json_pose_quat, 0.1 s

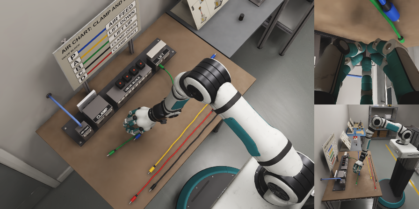R 629 110 914, 48 52 -71, -4 82 57, 15, tips 0 -16 147, 14 -5 146, 9 13 146, -9 12 146, -14 -5 146. Base. Camera 240 367 2264, 25 -28 -93, -75 -66 0
{"arm": {"position": [0.629, 0.110, 0.914], "rotation": [0.242, 0.055, 0.922, 0.296], "gripper": 0.015, "thumb": [0.000, -0.016, 0.147], "index": [0.014, -0.005, 0.146], "middle": [0.009, 0.013, 0.146], "ring": [-0.009, 0.012, 0.146], "little": [-0.014, -0.005, 0.146]}, "base": [0.000, 0.000, 0.000]}

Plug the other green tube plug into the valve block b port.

{"arm": {"position": [0.626, 0.129, 0.922], "rotation": [0.229, 0.006, 0.922, 0.311], "gripper": 0.035, "thumb": [0.000, -0.027, 0.146], "index": [0.025, -0.009, 0.146], "middle": [0.016, 0.022, 0.146], "ring": [-0.016, 0.021, 0.146], "little": [-0.025, -0.009, 0.146]}}
